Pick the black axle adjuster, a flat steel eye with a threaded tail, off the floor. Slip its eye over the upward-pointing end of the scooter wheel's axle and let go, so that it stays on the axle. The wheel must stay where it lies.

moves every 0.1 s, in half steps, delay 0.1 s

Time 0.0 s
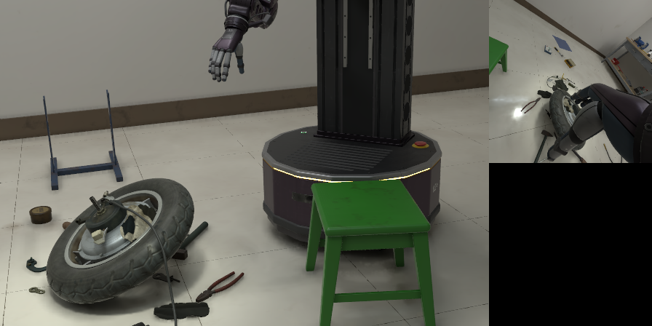C519 R492590707500600500450500414081t513490603i518589604m503590605r489590602l476588586e515560793

hold
Rm500499500
Ri498500500m500484499r500491501l500498501
Ri496500500m500463488r500464495l502480506
Ri496500500m501452468r502446473l505455497
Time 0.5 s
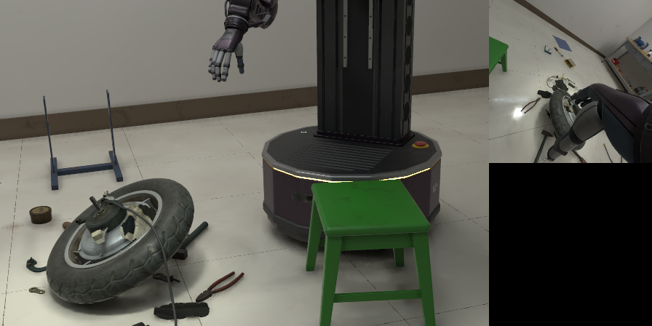C519 R492590707500600500450500414081t513490603i517589604m503586605r489588602l476587586e515560793

Ri497500500m502463463r502455456l506448474
Rm502483472l504465460
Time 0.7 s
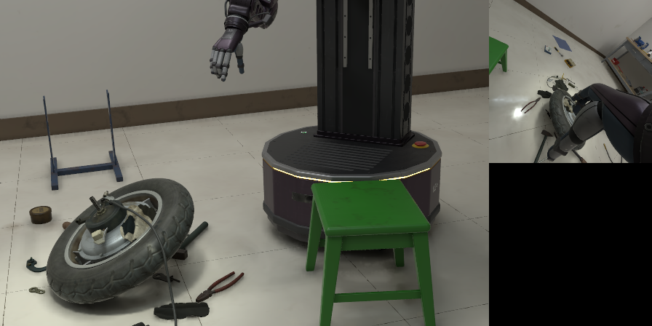C519 R492590707500600500450500414069t513490603i514589604m504554594r489555597l478568591e515560793

hold
Rm500498494l500499486
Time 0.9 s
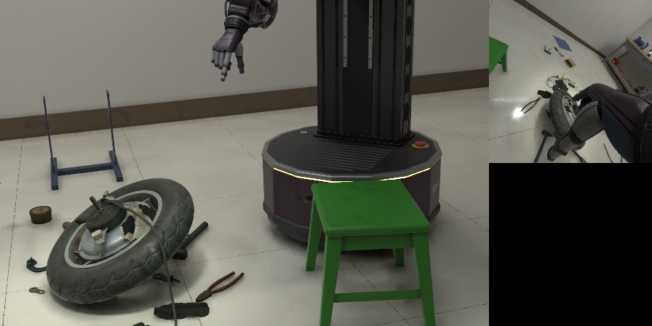C519 R492590707500600500450500414061t513490603i513589604m505537568r491533561l482532559e515560793

Rm500499496r500500498l501500498
R499500496r500500498l500500498
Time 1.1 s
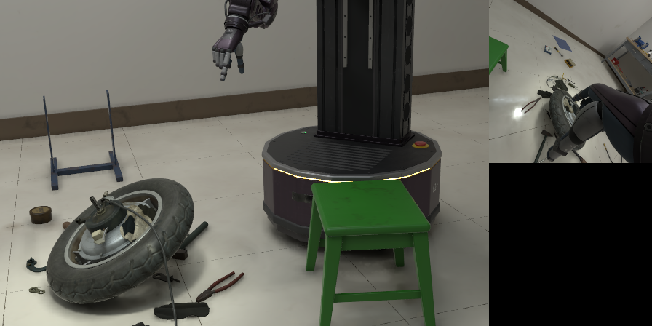C519 R492590707500600500450500414061t513489603i513589604m505537566r491533559l482532552e515560793

R498502488497498503500
R492506473495496508500r500500498l500501498
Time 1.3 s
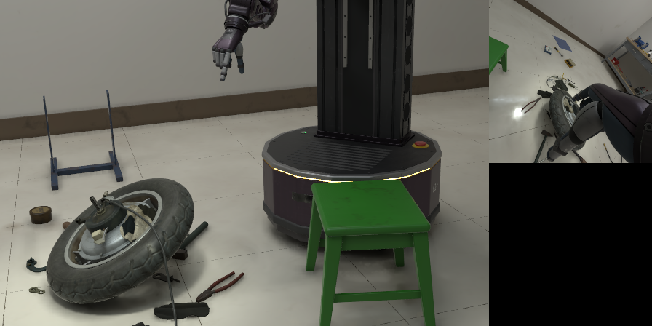C519 R492590707500600500450500414060t513489603i513589604m505536563r491533559l482532552e515561792

R487510454490494514500e492514477
R482514434484492521500r500500499e486518467
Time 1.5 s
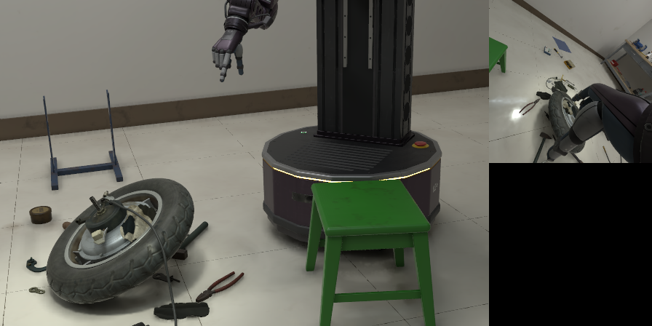C519 R491591705498600498451497413060t513489603i513589604m505536563r491533557l482532551e515561791

R479514416480486527500r500500499e484522457
R483512397476480532500e482524445
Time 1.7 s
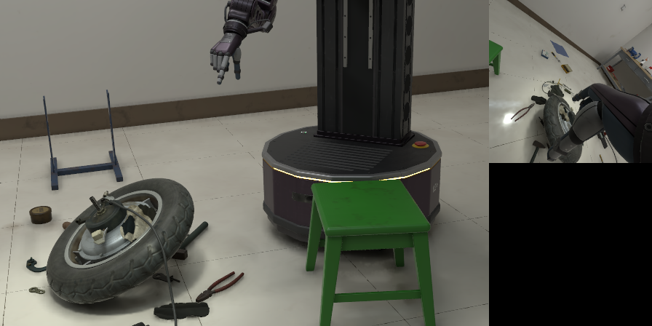C519 R489592699491599493454490412060t513489603i513589604m505536563r491533557l482533550e513563788

R492508379475472541500r500501499e478524436
R504504362471462549500e476524424
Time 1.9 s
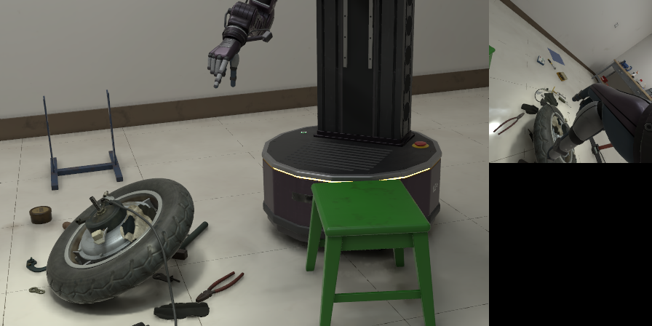C519 R487594689481597485461478411060t513489603i513589604m505536563r491533556l482533550e511566782

R523496351468452559500e472522414
R549490345467440566500e468516407
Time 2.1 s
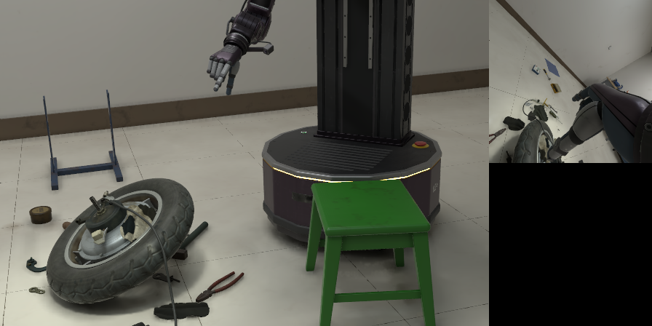C519 R486594675468591473477465409060t513489603i513589604m505536563r491534556l482533550e509568774

R579488345470428573500e463508401
R609494351471414583500e460500391
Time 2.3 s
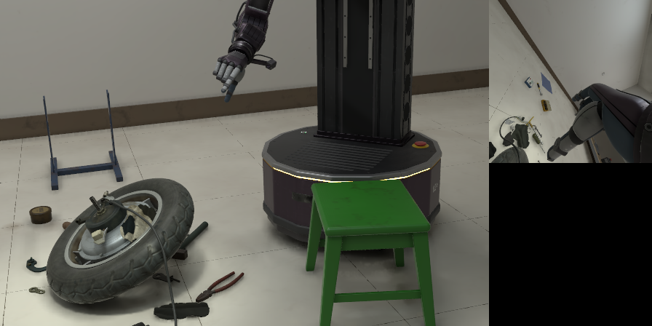C519 R490593659456578456504453412060t513489603i513589604m505536563r491534556l482533550e506570765

R634508372476402590500e458488387
R646534405482392594500
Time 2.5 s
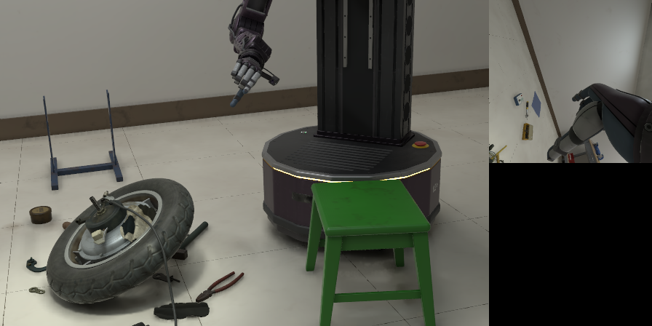C519 R500591642451559436541451423060t513489603i513589604m505536563r491534556l482533550e502571754

R639566442492382599500e454466387
R609604483505378605500e452454388
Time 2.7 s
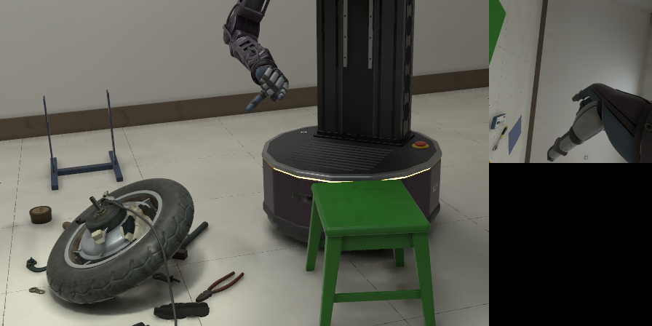C519 R519595630467535412586474457060t513489603i513589604m505536563r491534556l482533550e497567737

R570634517519376608500e459446385
R539640541528376605500e481442381
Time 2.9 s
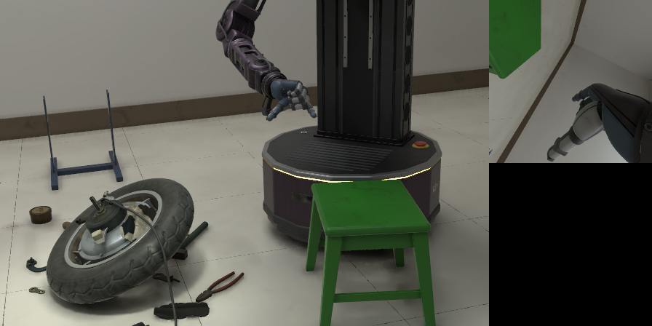C519 R530606629494530405599511497060t513489603i513589604m505536563r491534556l482533550e493562726

R496630553538380603500e502440378
R434604552545390605500
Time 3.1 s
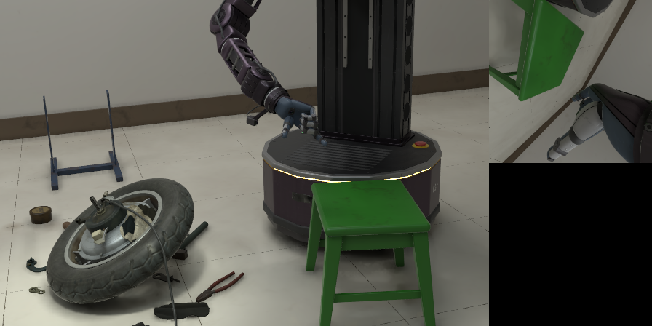C519 R534617632515538409588536530060t513489603i513589604m505536563r491534556l482533550e492560720

R376570544549402610500
R358534538546414607500
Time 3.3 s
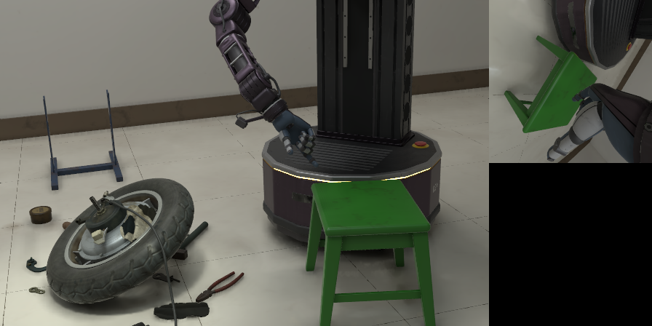C519 R526632639531564430541557571060t513489603i513589604m505536563r491534556l482533550e494550704

R382510533538420597500
R407494526532426586500
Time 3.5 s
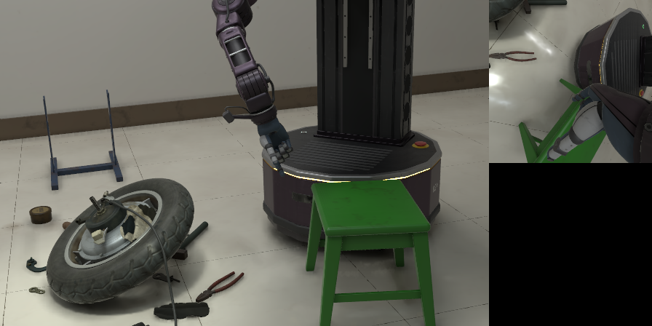C519 R515635642525579444509556583060t513489603i513589604m505536563r491534556l482533550e495547700

R419480511529434577500
R426466496524444570500
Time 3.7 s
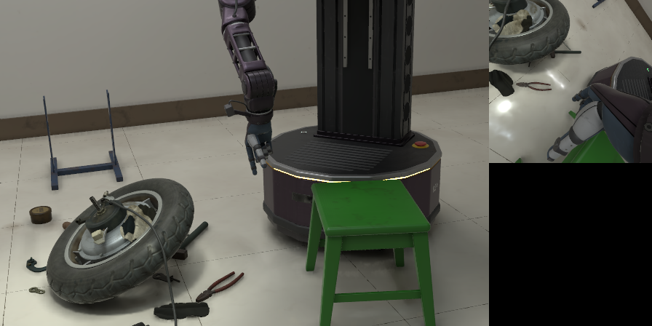C519 R504635646512590459471543585060t513489603i513589604m505536563r491534556l482533550e498544695

R434456484519452563500
R446456482514462555500
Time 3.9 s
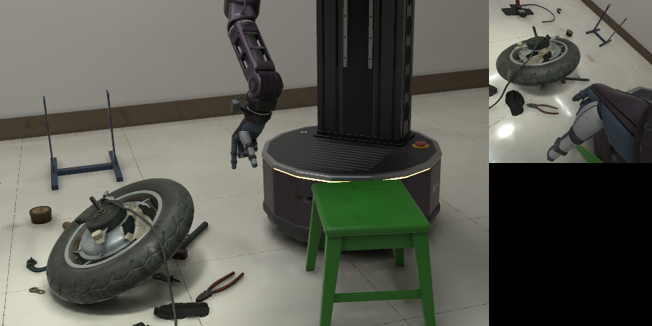C519 R496632646497595467445526580060t513489603i513589604m505536563r491534556l482533550e502542691

R459460481510472543500
R472468483506480532500
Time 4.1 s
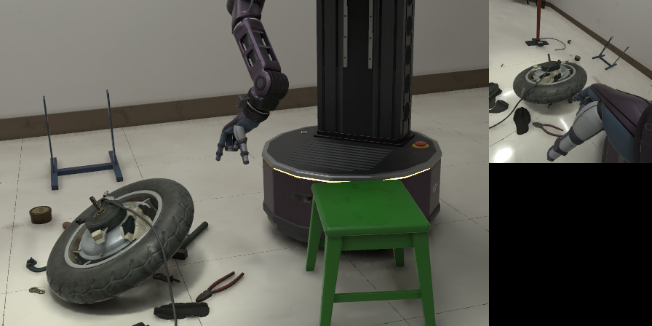C519 R489627644483594471431510572060t513489603i513589604m505536563r491534556l482533550e504541689

R485478488503488518500
R496490495501496508500
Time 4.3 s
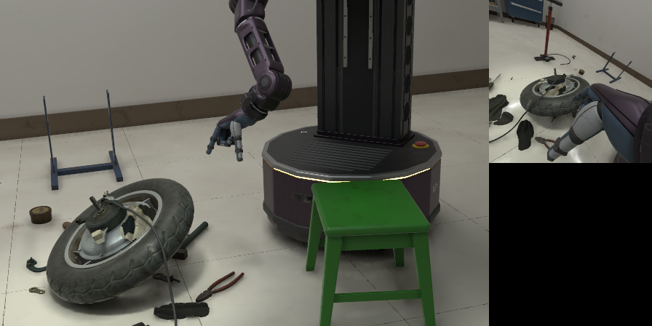C519 R485623642473592471424498566060t513489603i513589604m505536563r491534556l482533550e506540687

hold
hold
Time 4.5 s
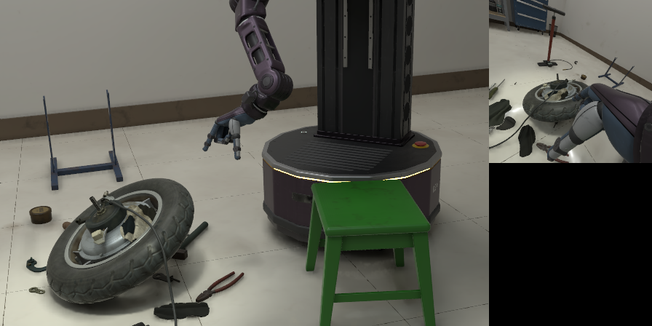C519 R485623641471591471424497565060t513489603i513589604m505536563r491534556l482533550e506540687

hold
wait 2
R501498502
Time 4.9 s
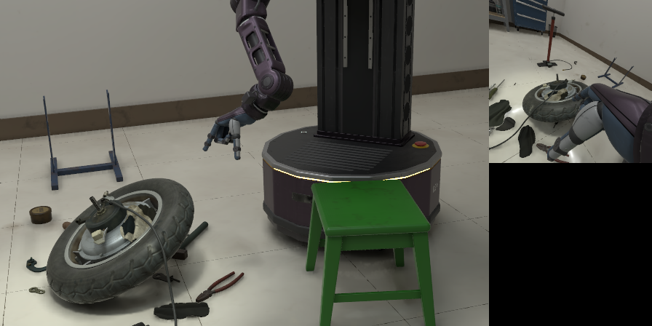C519 R485623642471591471424497565060t513489603i513589604m505536563r491534556l482533550e506540687

hold
hold
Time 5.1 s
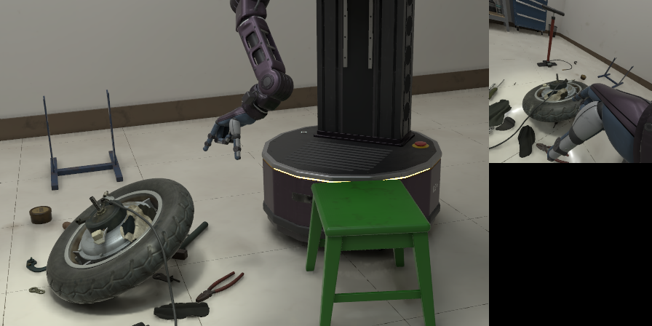C519 R485623642471591471424497565060t513489603i513589604m505536563r491534556l482533550e506540687

hold
R502500499
R502506499e499508503
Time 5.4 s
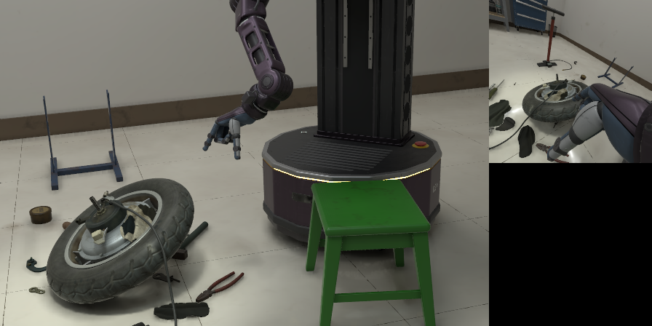C519 R485623642471591471424497565060t513489603i513589604m505536563r491534556l482533550e506539687

R503514501e499516503
R501522502e496524501
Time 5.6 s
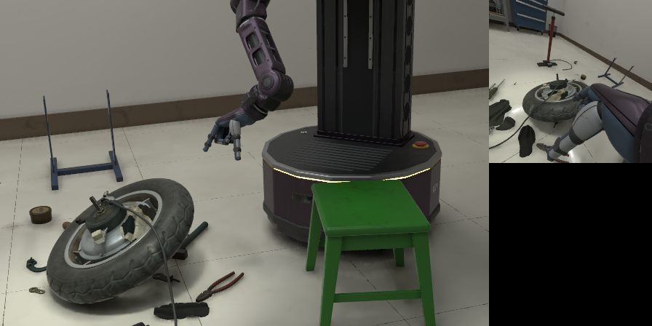C519 R485623642471591471424497565060t513489603i513589604m505536563r491534556l482533550e506540687

R500528500e498530501
R500536500e498538501
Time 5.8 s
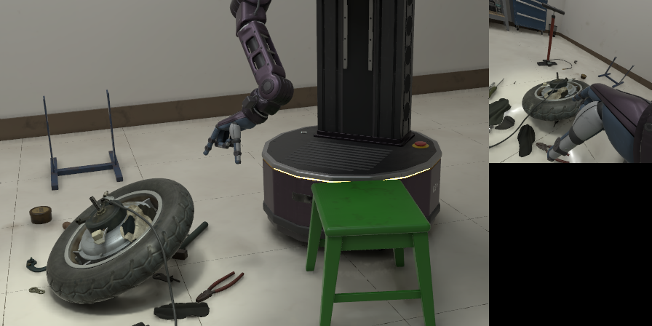C519 R485626642471591471424497565060t513489603i513589604m505536563r491534556l482533550e506542688

R502544499e503544501
R502550499e509550501
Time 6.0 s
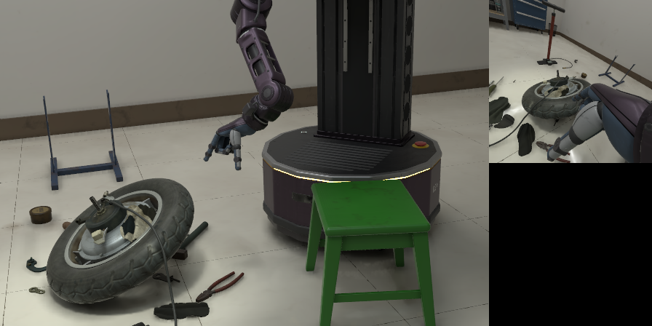C519 R485630642471591471424497565060t513489603i513589604m505536563r491534556l482533550e506546688

R502554499e513554501
R500548500e506550500
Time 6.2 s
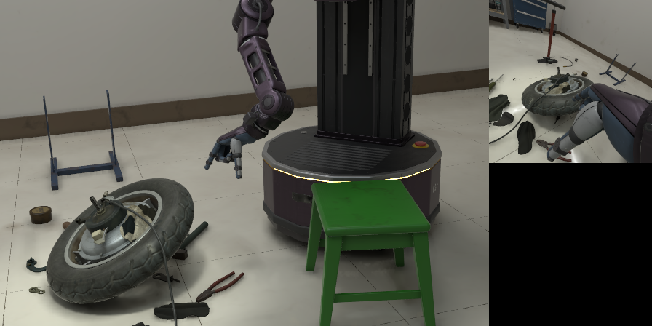C519 R485637642471591471424497565060t513489603i513589604m505536563r491534556l482533550e508554688

R500546500e502546499
R500544500e498544501
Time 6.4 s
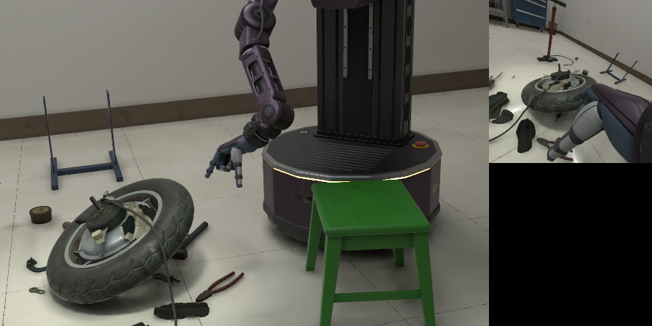C519 R485642642471591471424497565060t513489603i513589604m505536563r491534556l482533550e508559688

R502544499e498544501
R500542500e498544501
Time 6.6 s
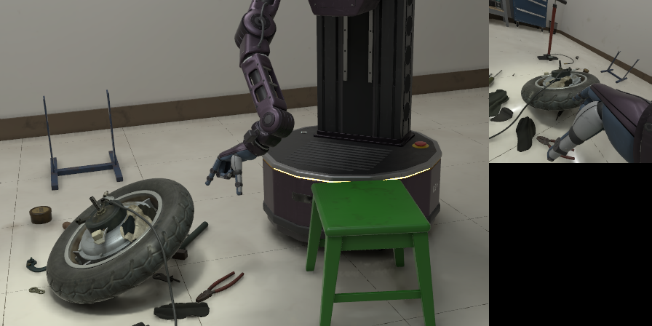C519 R485646642471591471424497565060t513489603i513589604m505536563r491534556l482533550e508561688

R500544500e500544500
R501546502e501548502
